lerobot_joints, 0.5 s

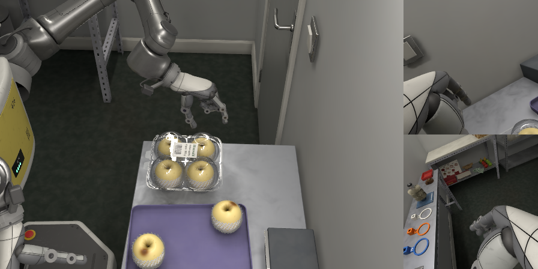R joints 67 129 -34 135 -88 99 -8, 355 -473 273, 76 -13 -64, -45 -82 -36, 104, tips 9 -10 133, 25 112 135, 7 113 135, -11 113 131. L joints 102 59 -78 114 -121 65 -93, 620 46 169, 27 -20 -94, -96 6 -28, 46, tips 12 -8 134, 16 -93 136, 6 -47 80, -11 -43 71. Torso joints 586. Base. Camera 580 -837 1023, 2 70 -71, 100 -2 0
{"right_j1.pos": 66.7, "right_j2.pos": 129.0, "right_j3.pos": -33.8, "right_j4.pos": 135.5, "right_j5.pos": -87.7, "right_j6.pos": 99.5, "right_j7.pos": -8.3, "right_grip.pos": 100, "right_thumb_x.pos": 8.8, "right_thumb_y.pos": -10.0, "right_thumb_z.pos": 133.1, "right_index_x.pos": 24.9, "right_index_y.pos": 112.2, "right_index_z.pos": 134.9, "right_middle_x.pos": 6.5, "right_middle_y.pos": 112.7, "right_middle_z.pos": 135.3, "right_ring_x.pos": -11.4, "right_ring_y.pos": 113.1, "right_ring_z.pos": 131.3, "left_j1.pos": 101.6, "left_j2.pos": 58.8, "left_j3.pos": -78.0, "left_j4.pos": 113.8, "left_j5.pos": -121.3, "left_j6.pos": 65.4, "left_j7.pos": -92.6, "left_grip.pos": 44, "left_thumb_x.pos": 11.6, "left_thumb_y.pos": -7.9, "left_thumb_z.pos": 133.9, "left_index_x.pos": 16.3, "left_index_y.pos": -93.1, "left_index_z.pos": 135.7, "left_middle_x.pos": 6.2, "left_middle_y.pos": -47.2, "left_middle_z.pos": 80.5, "left_ring_x.pos": -10.7, "left_ring_y.pos": -43.3, "left_ring_z.pos": 71.4, "t1.pos": 586.2, "forward.pos": 0.0, "left.pos": 0.0, "turn_left.pos": 0.0}

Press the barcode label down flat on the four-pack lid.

{"right_j1.pos": 66.6, "right_j2.pos": 129.0, "right_j3.pos": -33.9, "right_j4.pos": 135.4, "right_j5.pos": -87.8, "right_j6.pos": 99.4, "right_j7.pos": -8.4, "right_grip.pos": 100, "right_thumb_x.pos": 8.8, "right_thumb_y.pos": -9.9, "right_thumb_z.pos": 133.1, "right_index_x.pos": 24.9, "right_index_y.pos": 112.2, "right_index_z.pos": 134.9, "right_middle_x.pos": 6.5, "right_middle_y.pos": 112.7, "right_middle_z.pos": 135.4, "right_ring_x.pos": -11.4, "right_ring_y.pos": 113.0, "right_ring_z.pos": 131.4, "left_j1.pos": 100.0, "left_j2.pos": 67.6, "left_j3.pos": -76.2, "left_j4.pos": 108.8, "left_j5.pos": -107.8, "left_j6.pos": 58.0, "left_j7.pos": -106.4, "left_grip.pos": 45, "left_thumb_x.pos": 12.0, "left_thumb_y.pos": -8.2, "left_thumb_z.pos": 133.7, "left_index_x.pos": 16.4, "left_index_y.pos": -93.2, "left_index_z.pos": 135.8, "left_middle_x.pos": 6.2, "left_middle_y.pos": -47.1, "left_middle_z.pos": 80.4, "left_ring_x.pos": -10.7, "left_ring_y.pos": -43.3, "left_ring_z.pos": 71.5, "t1.pos": 586.2, "forward.pos": 0.0, "left.pos": 0.1, "turn_left.pos": 0.0}
